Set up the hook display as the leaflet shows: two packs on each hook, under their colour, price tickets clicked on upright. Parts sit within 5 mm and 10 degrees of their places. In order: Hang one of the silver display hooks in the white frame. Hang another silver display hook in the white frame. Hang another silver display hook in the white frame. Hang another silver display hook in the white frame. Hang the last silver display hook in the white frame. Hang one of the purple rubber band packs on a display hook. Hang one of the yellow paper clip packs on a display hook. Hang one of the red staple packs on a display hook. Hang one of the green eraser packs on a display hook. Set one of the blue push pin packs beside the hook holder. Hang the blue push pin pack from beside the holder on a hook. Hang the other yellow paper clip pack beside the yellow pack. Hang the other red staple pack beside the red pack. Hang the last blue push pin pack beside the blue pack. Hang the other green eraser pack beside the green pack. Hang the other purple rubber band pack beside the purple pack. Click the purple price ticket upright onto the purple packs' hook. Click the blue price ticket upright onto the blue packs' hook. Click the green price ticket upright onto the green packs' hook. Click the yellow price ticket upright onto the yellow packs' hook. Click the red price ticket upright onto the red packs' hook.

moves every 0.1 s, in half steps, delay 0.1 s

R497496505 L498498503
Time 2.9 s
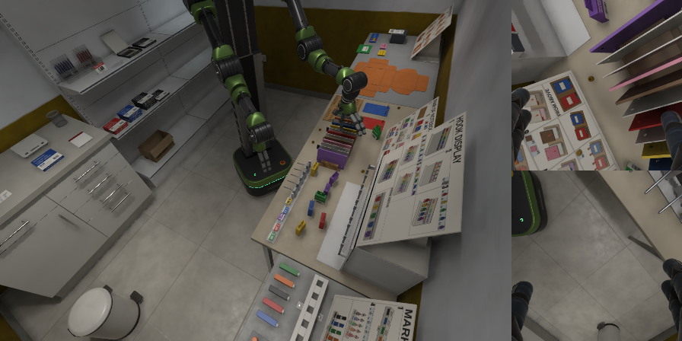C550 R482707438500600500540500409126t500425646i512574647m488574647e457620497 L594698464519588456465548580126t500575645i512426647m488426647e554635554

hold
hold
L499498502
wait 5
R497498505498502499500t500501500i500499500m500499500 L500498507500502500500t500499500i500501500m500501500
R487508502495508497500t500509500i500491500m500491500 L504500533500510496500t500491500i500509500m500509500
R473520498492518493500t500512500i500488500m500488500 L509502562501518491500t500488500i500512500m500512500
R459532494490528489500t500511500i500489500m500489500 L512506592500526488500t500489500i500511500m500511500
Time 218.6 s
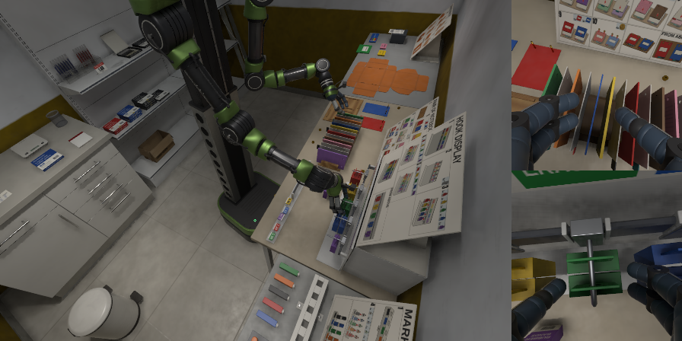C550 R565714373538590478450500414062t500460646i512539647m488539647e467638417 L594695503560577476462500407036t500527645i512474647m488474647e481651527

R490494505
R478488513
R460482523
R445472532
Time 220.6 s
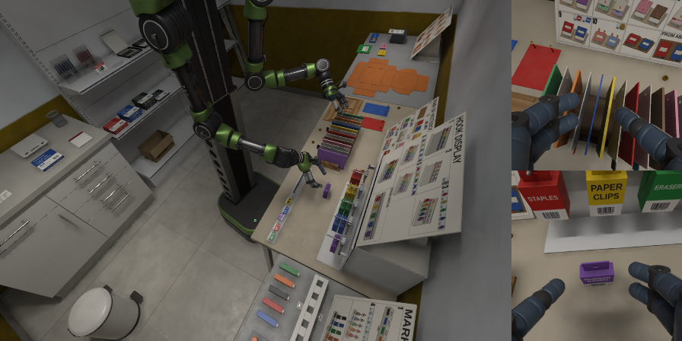C550 R550721412562571466452500412064t500459646i512540647m488540647e431652444 L594695503560577476462500407036t500527645i512474647m488474647e481651527

R518550494498500499500
R529568487
R531568484
R531554484
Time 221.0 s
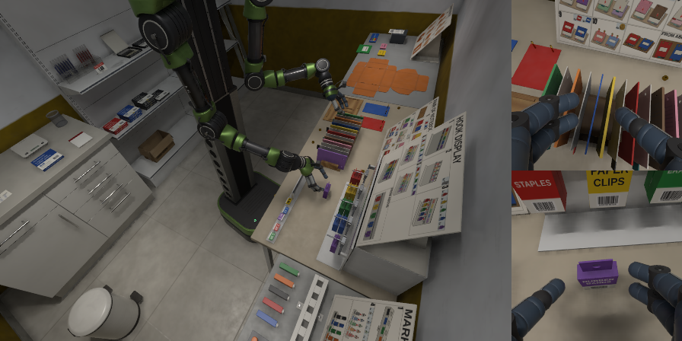C550 R553729411562570466452500412064t500459646i512540647m488540647e436652442 L594695503560577476462500407036t500527645i512474647m488474647e481651527

R524540487
R515520490
hold
hold
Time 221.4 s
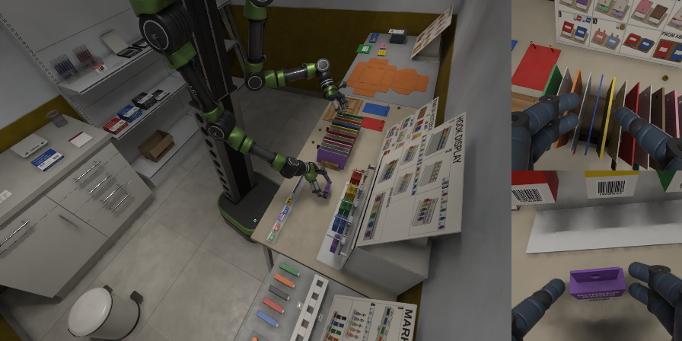C550 R558736408562570466452500412064t500459646i512540647m488540647e446650438 L594695503560577476462500407036t500527645i512474647m488474647e481651527

hold
hold
hold
Rt500505500i500495500m500495500
hold
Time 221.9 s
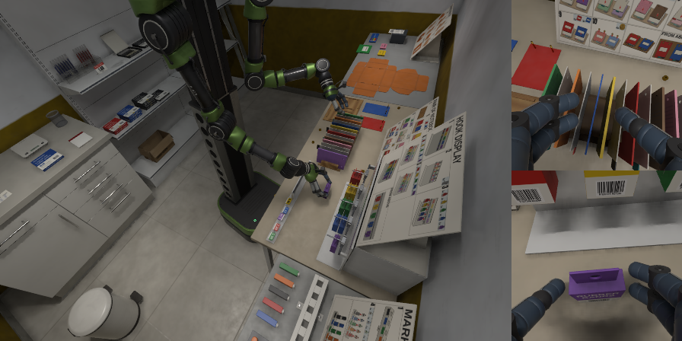C550 R558736408562571466452500412064t500459646i512540647m488540647e447650438 L594695503560577476462500407036t500527645i512474647m488474647e481651527

Rt500505500i500495500m500495500
Rt500505500i500495500m500495500
Rt500505500i500495500m500495500
Rt500505500i500495500m500495500
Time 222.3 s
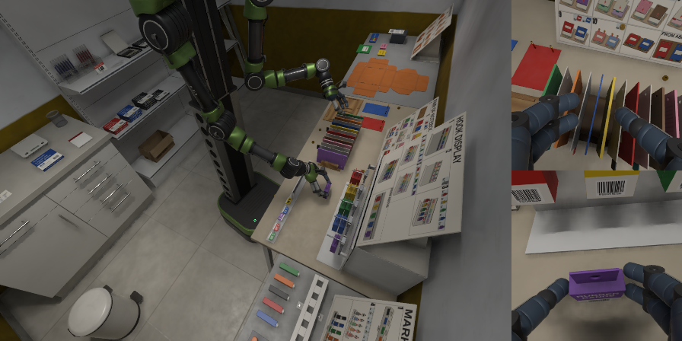C550 R558736408562571466452500412052t500465646i512534647m488534647e447650438 L594695503560577476462500407036t500527645i512474647m488474647e481651527

Rt500505500i500495500m500495500
Rt500501500i500499500m500499500
Rt500507498i500495499m500495499
Rt500513497i500490498m500490498
Rt500517495i500487497m500487497
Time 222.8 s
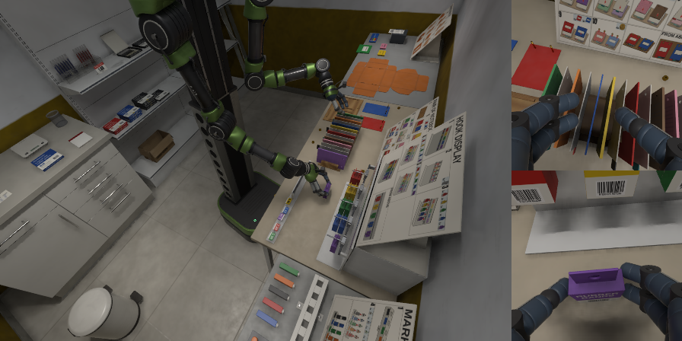C550 R558736408562571466452500412046t500468645i512531647m488531647e447650438 L594695503560577476462500407036t500527645i512474647m488474647e481651527

hold
R497490501t500516496i500486497m500486497
R497474501
R494454491
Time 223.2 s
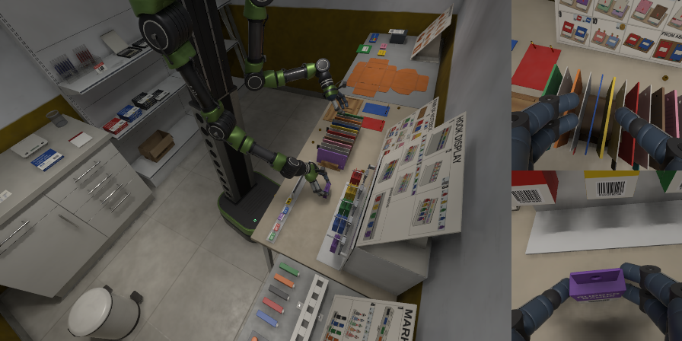C550 R558735408562571466452500412044t500470645i512531647m488531647e447650438 L594695503560577476462500407036t500527645i512474647m488474647e481651527

R488432477501500498500
R475430449
R461442418
R450462393
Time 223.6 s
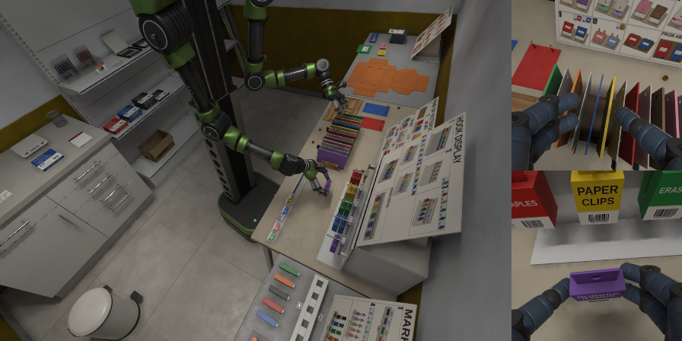C550 R555725403562570466452500412044t500470645i512531647m488531647e441651440 L594695503560577476462500407036t500527645i512474647m488474647e481651527

R445472378
R443478374500502500500
R443478374
R443478374
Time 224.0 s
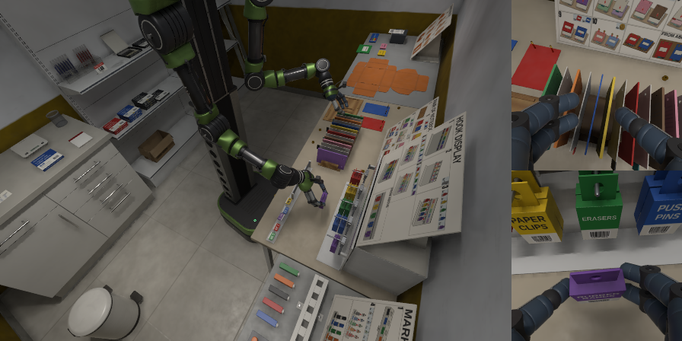C550 R546720383563570466452501412044t500470645i512531647m488531647e439651437 L594695503560577476462500407036t500527645i512474647m488474647e481651527

R443476374
R443476374499504502500
R445478375
R460482380
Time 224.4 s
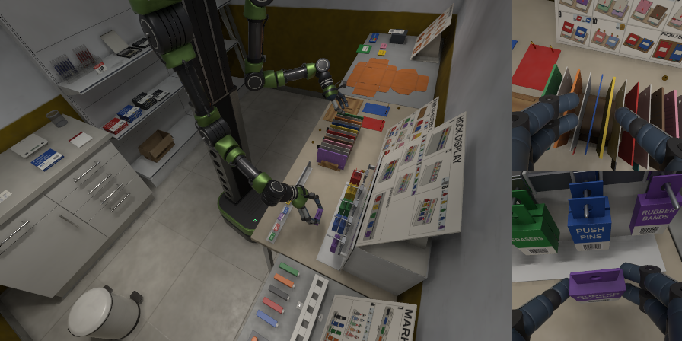C550 R537717362562570466451501413044t500470645i512531647m488531647e440650429 L594695503560577476462500407036t500527645i512474647m488474647e481651527

R486490391
R513496412
R532502440
R530504467
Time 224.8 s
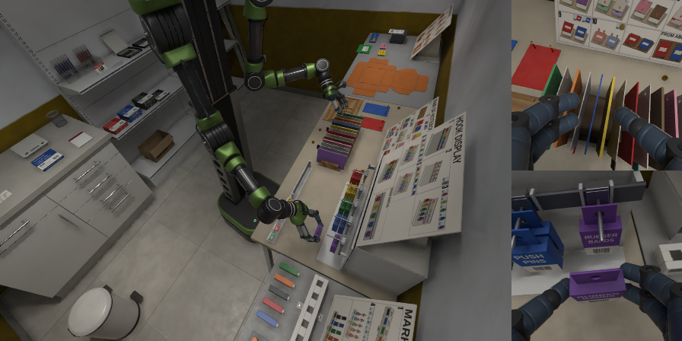C550 R535716344562570465450501413044t500470645i512531647m488531647e446645416 L594695503560577476462500407036t500527645i512474647m488474647e481651527

R520502486
hold
hold
hold
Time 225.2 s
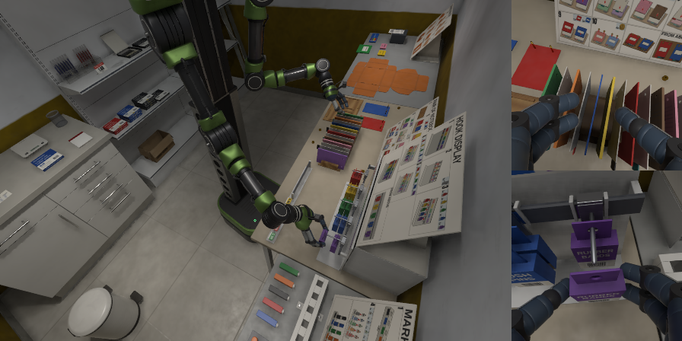C550 R538716341561571465450500413044t500470645i512531647m488531647e450642410 L594695503560577476462500407036t500527645i512474647m488474647e481651527

hold
hold
hold
hold
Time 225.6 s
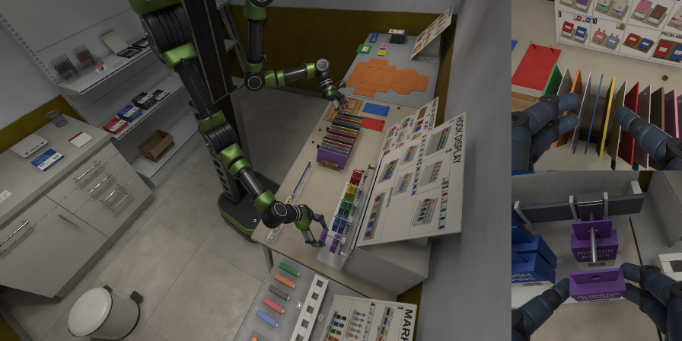C550 R538716341561571465450500413044t500470645i512531647m488531647e450642410 L594695503560577476462500407036t500527645i512474647m488474647e481651527

R499498502
hold
R499498502
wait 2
R503496499498502499500
R507494497497504501500
R510492495
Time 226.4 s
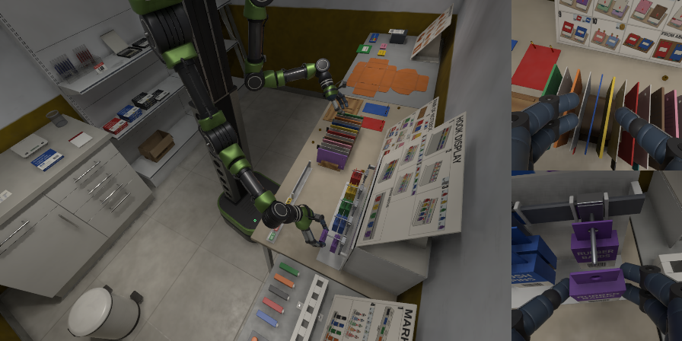C550 R539716341561571465450500413044t500470645i512531647m488531647e450641410 L594695503560577476462500407036t500527645i512474647m488474647e481651527

R513492494496502502500
R517494492
R518496490
R516500489
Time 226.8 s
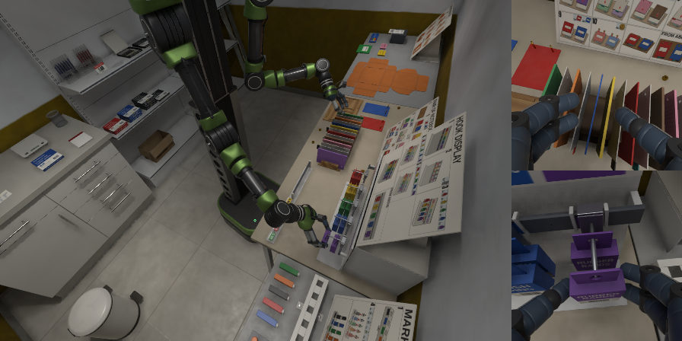C550 R541715339560570462449498414044t500470645i512531647m488531647e452641409 L594695503560577476462500407036t500527645i512474647m488474647e481651527

R513500489
R509500494
hold
hold
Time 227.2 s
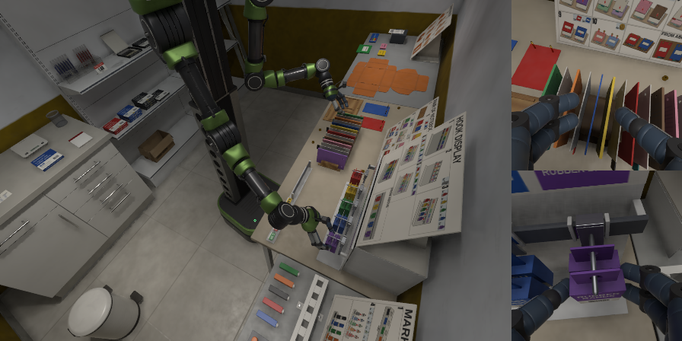C550 R544716337560571462449498414044t500470645i512531647m488531647e455638406 L594695503560577476462500407036t500527645i512474647m488474647e481651527

hold
hold
hold
hold
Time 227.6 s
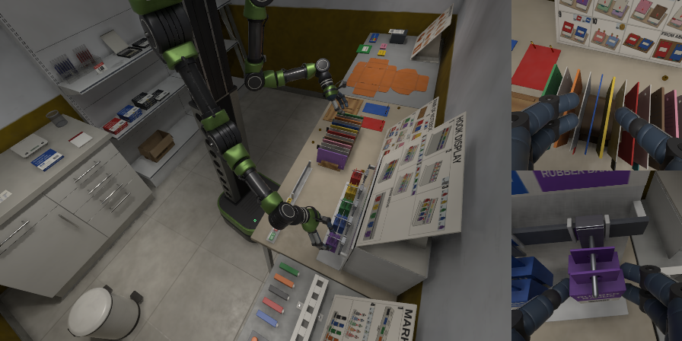C550 R544716337560570462449498414044t500470645i512531647m488531647e455638406 L594695503560577476462500407036t500527645i512474647m488474647e481651527

hold
hold
Rt500508499i500493499m500492499
Rt500499500i500499500m500499500
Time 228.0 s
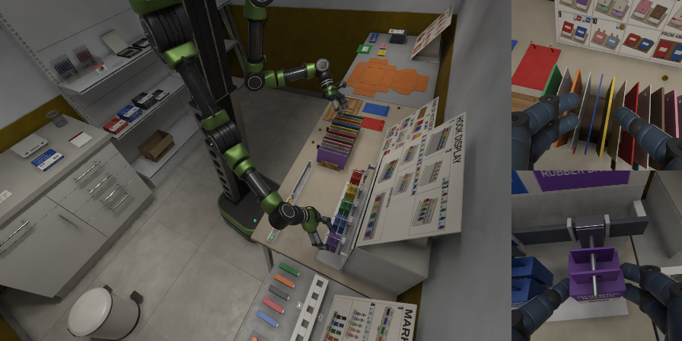C550 R544716337560571462449498414044t500470645i512531647m488531647e455638406 L594695503560577476462500407036t500527645i512474647m488474647e481651527

Rt500499500i500502500m500502500
Rt500498500i500503500m500503500
Rt500497500i500504500m500504500
Rt500492500i500508500m500508500
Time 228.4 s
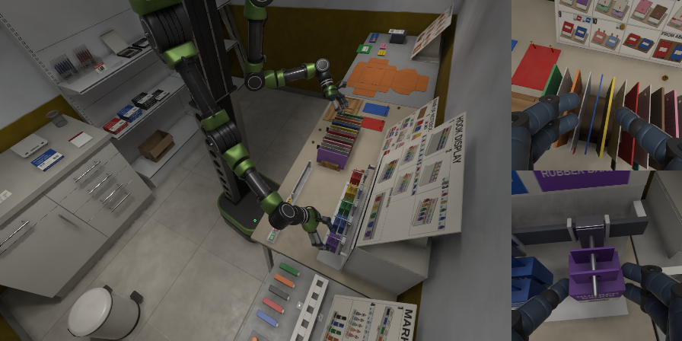C550 R544716337560570462449498414048t500467645i512533647m488533647e455638406 L594695503560577476462500407036t500527645i512474647m488474647e481651527

Ri500506500m500506500
hold
hold
hold
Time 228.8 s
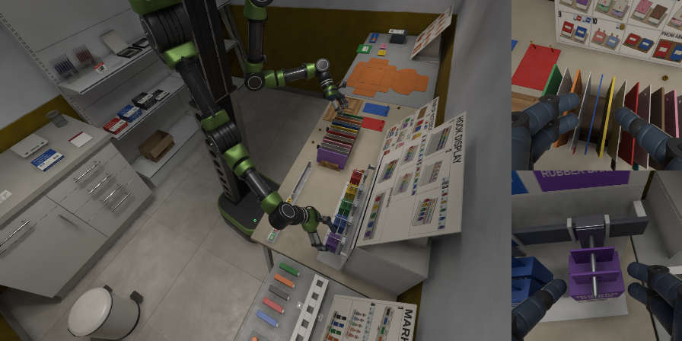C550 R544716337560570462449498414062t500460645i512539647m488539647e455638406 L594695503560577476462500407036t500527645i512474647m488474647e481651527

R492496505
R484492511
R470486519
R457478525
R445474532
